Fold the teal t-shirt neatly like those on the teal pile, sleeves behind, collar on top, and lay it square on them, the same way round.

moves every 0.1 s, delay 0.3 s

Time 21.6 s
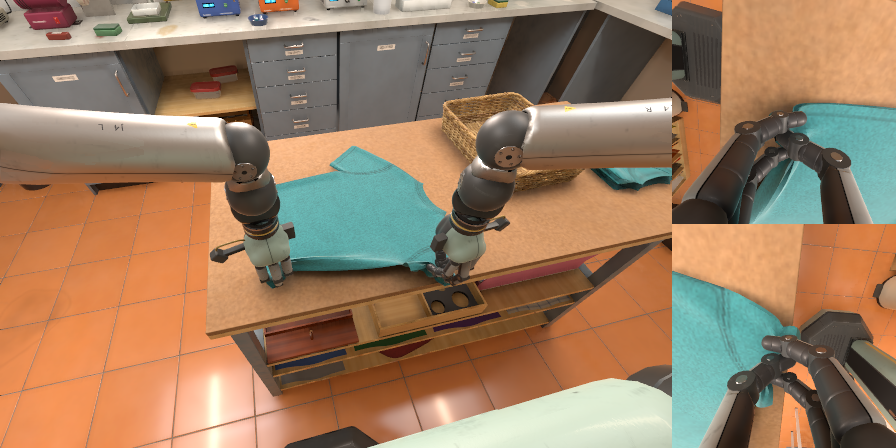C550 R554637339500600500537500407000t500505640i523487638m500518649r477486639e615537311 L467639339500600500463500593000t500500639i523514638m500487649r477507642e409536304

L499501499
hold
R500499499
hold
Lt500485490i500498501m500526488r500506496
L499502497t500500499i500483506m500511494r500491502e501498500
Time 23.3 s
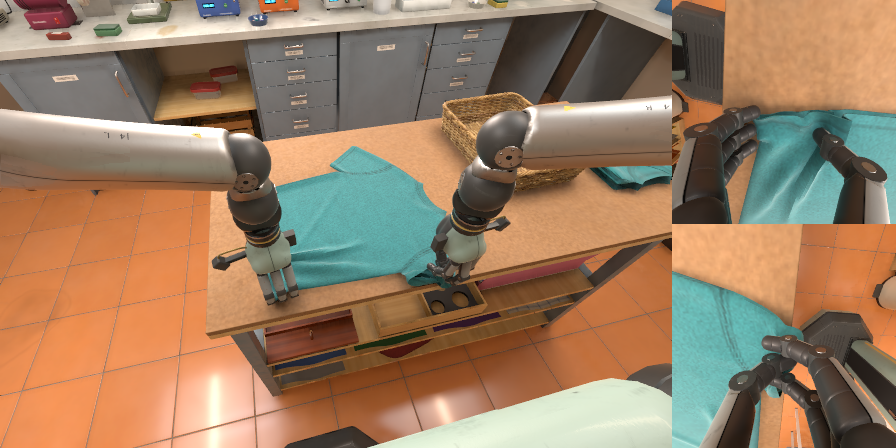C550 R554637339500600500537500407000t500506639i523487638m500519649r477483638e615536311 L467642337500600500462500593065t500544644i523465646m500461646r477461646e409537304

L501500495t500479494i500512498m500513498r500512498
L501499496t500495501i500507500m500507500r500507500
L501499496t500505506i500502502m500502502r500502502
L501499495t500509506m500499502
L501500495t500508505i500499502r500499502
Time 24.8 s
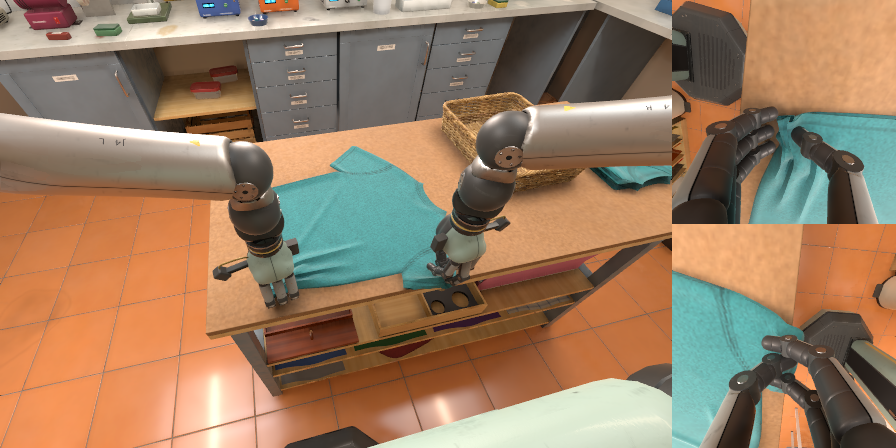C550 R554637339500600500537500407000t500506639i523487638m500519649r477483638e615536311 L469642332500600500462500593019t500518644i523484646m500481646r477484646e409537304

Lt500514501i500488500m500492500r500489500
Lt500519500i500488500m500489500r500488500
L499502499t500522500i500489500m500489500r500489500
Lt500520500
Lt500516500
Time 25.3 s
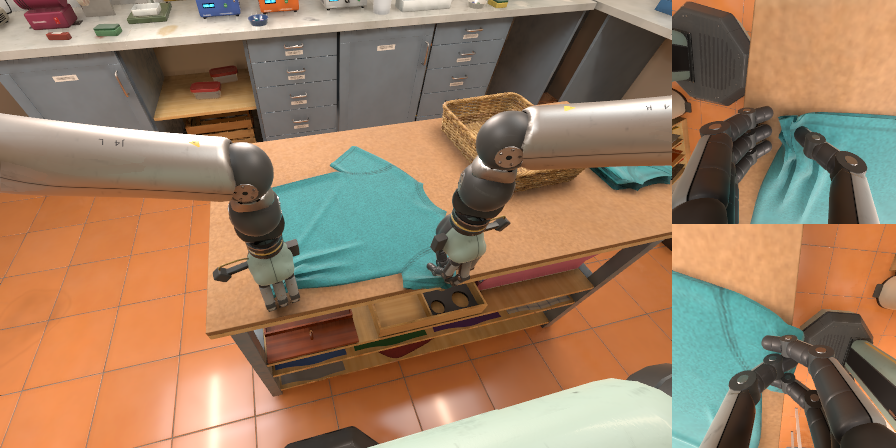C550 R554637339500600500537500407000t500507639i523487638m500519649r477483638e615536311 L469642331500600500462500593028t500522644i523477646m500477647r477477647e408537304

Lt500512500
Lt500508500
Lt500504501r500499500
Lt500501501
Lt500499501r500498500
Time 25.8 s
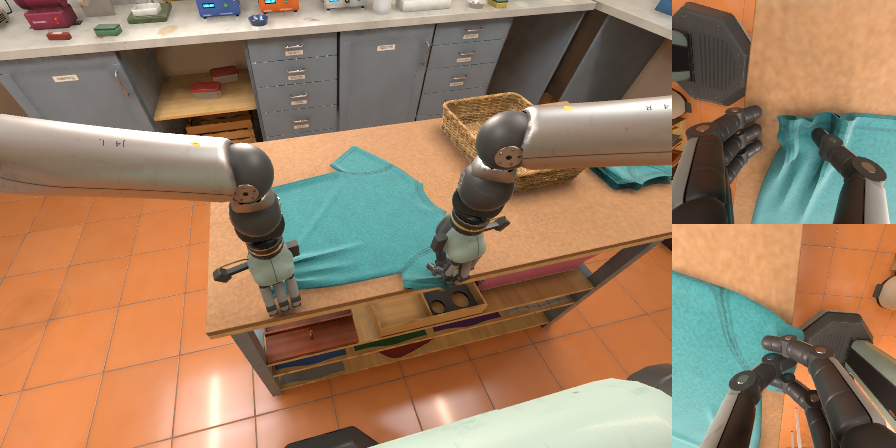C550 R554637339500600500537500407000t500506639i523487638m500519649r477483638e615536311 L469642331500600500462500593059t500542644i523466646m500466647r477467647e409537304

Lt500497501r500499500
Lt500496501
Lt500494501
Lt500494501
Lt500493500
L500502498t500492500
Lt500499500i500501500m500501500r500502500
L500498497t500501500i500505500m500505500r500505500
L500493497i500508500m500508500r500508500
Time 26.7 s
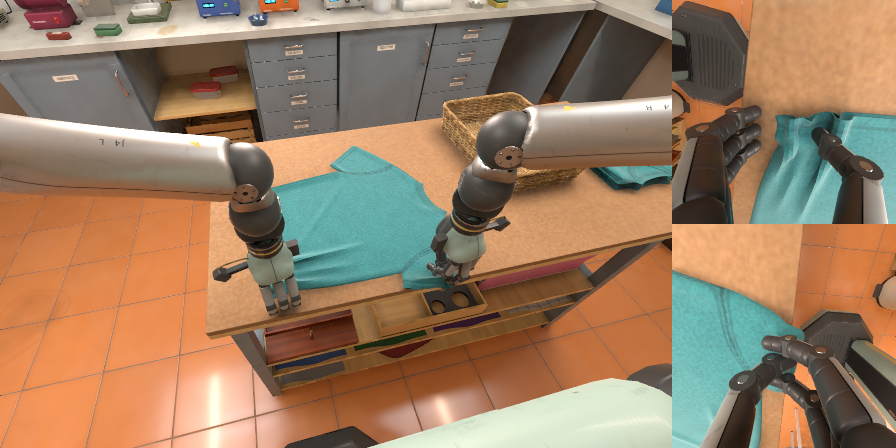C550 R554637339500600500537500407000t500506639i523487638m500519649r477483638e615536311 L469642332500600501462499593057t500540645i523466646m500466647r477466647e409537304

L500491498i500511500m500511500r500511500
L500491498i500511500m500511500r500511500
L500493498t500490498i500502499m500503499r500503499
L500495497t500499500i500501500m500501500r500501500
L500497497t500497500i500502500m500502500r500503500
Rt500516487 L500498497t500496500m500503500
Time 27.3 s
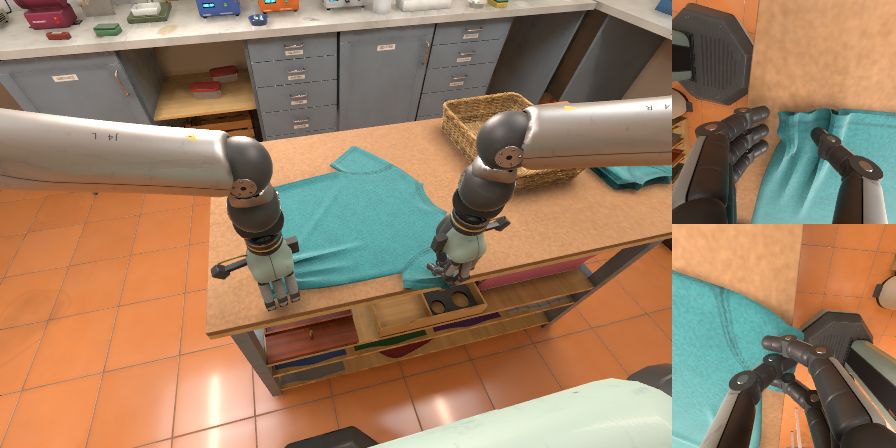C550 R554637339500600500537500407000t500507639i523487638m500519649r477483638e615536311 L469639331500600500462500593047t500541645i523477647m500476647r477477647e408535303

L500500497t500492500i500503500m500503500r500503500
L500502498t500489500i500502500m500502500
L500504498t500488500
L500505498t500494499i500502499m500502499r500502499
L499506499t500484495i500509497m500509497r500509497
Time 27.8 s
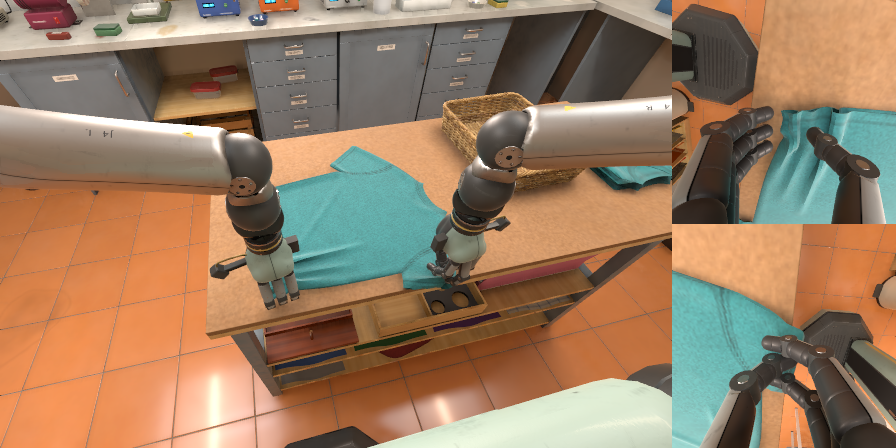C550 R554637339500600500537500407000t500506639i523487638m500519649r477483638e615536311 L469638330500600500462501593037t500534645i523480646m500480646r477481647e408535303

L499506499t500499500i500500501m500500501r500500501
L500506499t500498501i500498501m500498501r500498501
L500505499t500494499i500502500m500502500r500502500
L499503499t500500501i500498500m500498500r500498500
hold
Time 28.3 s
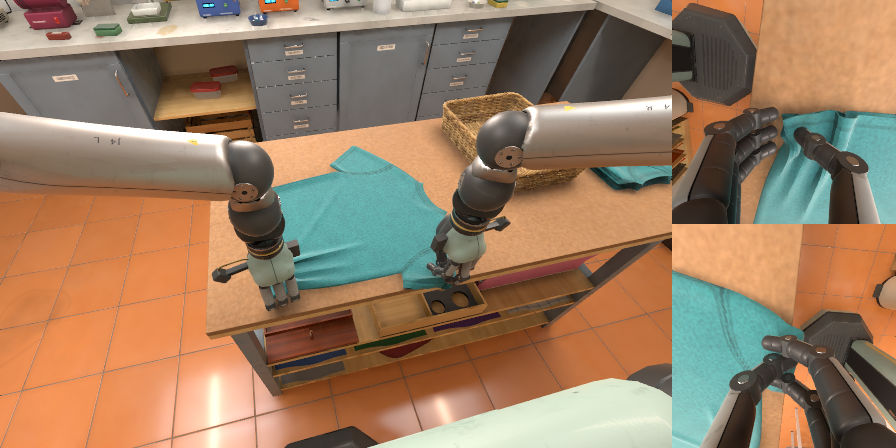C550 R554637339500600500537500407000t500507639i523487638m500520649r477483638e615536311 L470641330500600499462501593017t500519643i523485645m500485645r477485645e408537304

Lt500503502i500497501
hold
Li500500501m500501500r500501500
L499502499t500498501i500504500m500504500r500504500
L498502501t500497501i500505500
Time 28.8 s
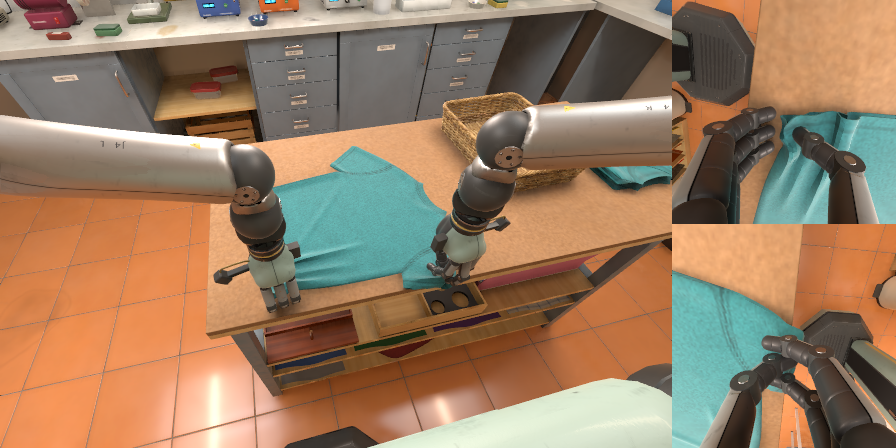C550 R554637339500600500537500407000t500507639i523487638m500520649r477483638e615536311 L470642330500600500462500593020t500519644i523482646m500482646r477482646e409538304

L498502501t500497501i500506500m500504501r500504501
L498502501t500497501i500505500m500504500r500504500
L498502501t500497501i500506500m500505500r500505500
L498502501t500497501i500506500m500506500r500506500
Lt500497501i500506500m500505500r500505500
Lt500497501i500506500m500505500r500505500
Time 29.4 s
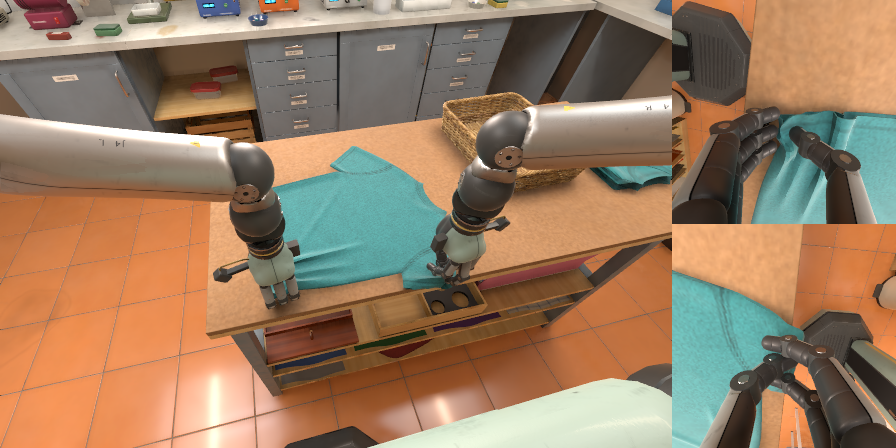C550 R554637339500600500537500407000t500507639i523487638m500520649r477483638e615536311 L469642331500600500462500593011t500514644i523487647m500486647r477486647e409538304

Lt500496501i500506500m500506500r500506500
Lt500501501i500506500m500506500r500506500
Lt500501500i500505499m500507499r500506499
Lt500497499i500502499m500504498r500502499
Lt500490496i500504498m500506497r500504498
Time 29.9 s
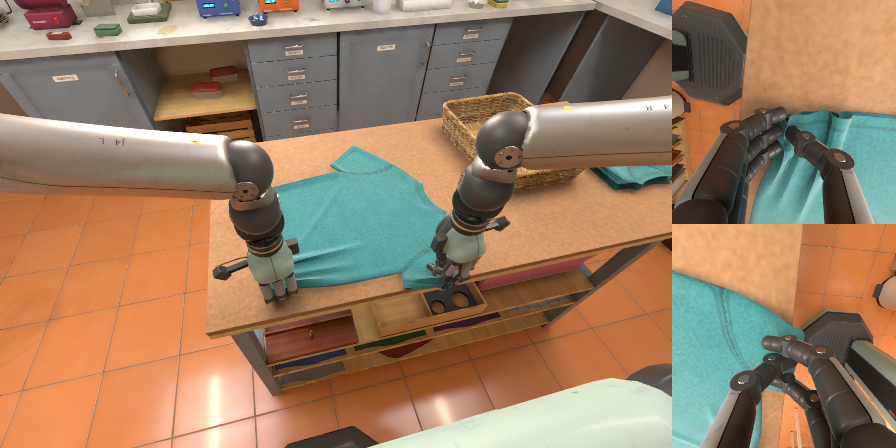C550 R554637339500600500537500407000t500507639i523487638m500520649r477483638e615536311 L469642332500600500462500593001t500510645i523495647m500492647r477493647e409538304

Lt500484493i500506497m500509496r500506497
Lt500482492i500508496m500511495r500507496
Li500506497
hold
Lr500502499
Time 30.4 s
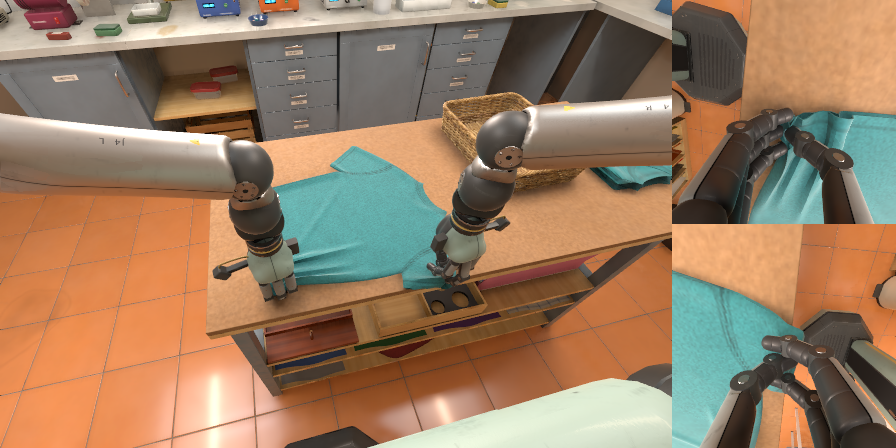C550 R554637339500600500537500407000t500507639i523487638m500520649r477483638e615536311 L469642332500600500462500593000t500510645i523502645m500492648r477500645e409538304

hold
L500499497
L500494497
L500491497
L500491496
L500493494
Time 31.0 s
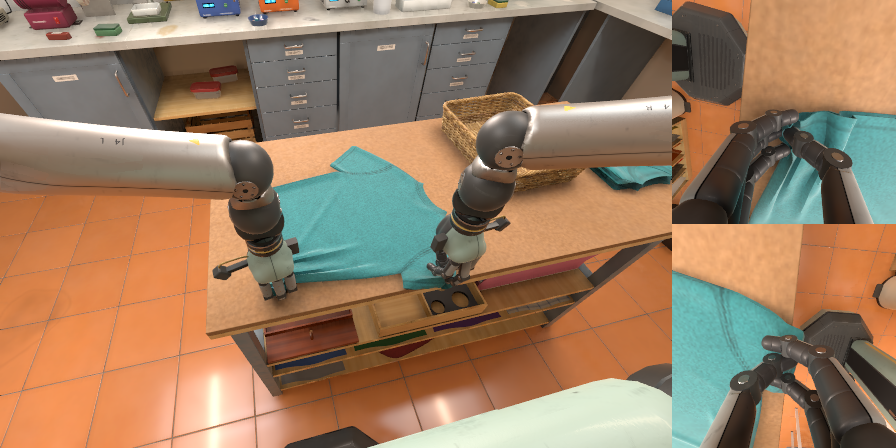C550 R554637339500600500537500407000t500507639i523487638m500520649r477483638e615536311 L469641332500600500462500593000t500508645i523506643m500491648r477502644e409537304

L501496493m500515494
L502497492r500502500
L502497491
L502497490
L502497491
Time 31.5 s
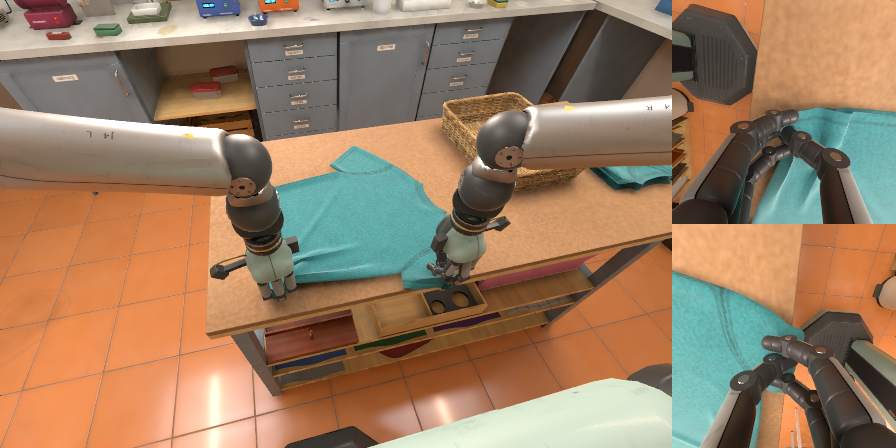C550 R554637339500600500537500407000t500507639i523487638m500520649r477483638e615536311 L469638330500600500462500593000t500506644i523506643m500490648r477503643e408535303

L502497492
L501498494
L500499496r500501499
hold
hold
